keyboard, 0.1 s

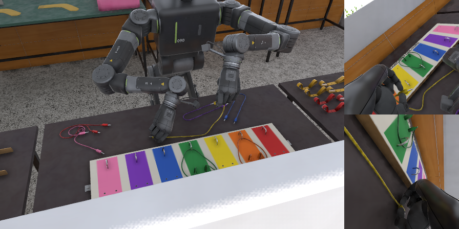R -76 746 736, -55 84 -1, 2 0 -100, 0, tips 17 35 106, 19 56 108, 6 43 73, -10 40 65, -21 39 59. L 159 605 768, -18 98 1, 8 0 100, 1, tips 18 -34 107, 19 -55 108, 7 -45 63, -10 -43 56, -22 -42 51. Base. Camera 748, -1 65 76, 100 1 0

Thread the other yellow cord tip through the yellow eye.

R> thumb 0 2 -1 index 0 -2 -1 little 1 0 -1 L> x1
